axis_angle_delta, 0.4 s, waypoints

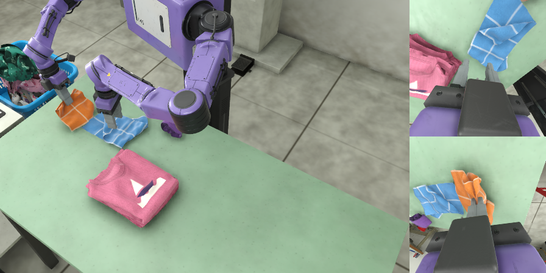R 427 -164 865, -7 26 -96, 25 -93 -27, 3. L 369 76 912, 0 0 -100, -82 -57 0, 40. Base. Camera 720 919 1835, -43 -48 -76, -74 67 0

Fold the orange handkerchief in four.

right position: 0.5 -1.8 -1.5; rotation: 0.96 0.29 0.00 6.5; gripper: 0.0
base: 0.0 0.0 0.0
